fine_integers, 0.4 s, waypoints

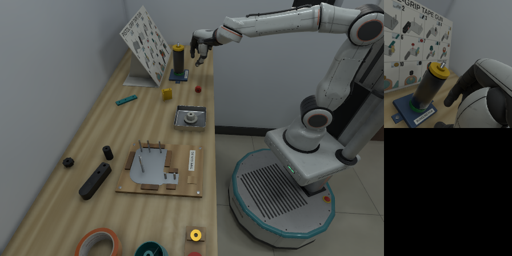R 446 -443 983, 13 -29 -95, 6 -95 30, 18, tips 22 38 176, 22 95 177, 9 62 103, -14 57 92, -30 56 83. Base. Camera 815 475 1481, -26 -66 -70, -94 35 2
44571,-44325,98262,28289,1181,1783,1843,2193,3844,17570,2234,9458,17699,879,6175,10270,-1424,5693,9175,-3040,5600,8268,0,0,0

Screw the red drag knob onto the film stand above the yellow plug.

45260,-39917,96717,26685,5245,-2419,2842,2066,3219,17721,2107,10127,17837,888,6169,10594,-1367,5700,9385,-3000,5549,8533,19,3,5
